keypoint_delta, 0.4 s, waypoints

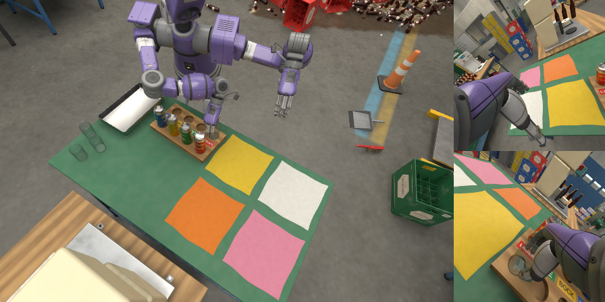R -5 955 719, 0 100 0, -38 0 -92, 45, tips 15 15 124, 25 76 125, 7 74 125, -10 43 56. L 252 696 669, 0 100 0, 18 0 98, 96, tips 15 12 123, 21 -106 124, 4 -106 125, -13 -107 122. Base. Camera 1035, 5 85 53, 100 -6 0

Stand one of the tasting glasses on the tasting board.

R500506500494500487506500513t501515498i499492499m500494498r500500500 L500500500 B500500500
